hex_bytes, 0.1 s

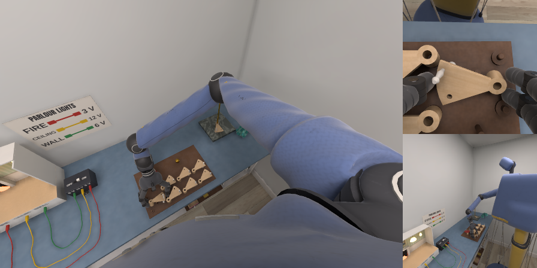R -241 899 212, 10 90 -43, -90 -10 -42, 89, tips 0 -56 177, 15 55 178, -15 55 178. Base. Head -14 54. Camera 935, 0 82 58, 100 0 0

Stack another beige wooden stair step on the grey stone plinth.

8028028037FA7F580569E800800800800800800800800800800800800800800
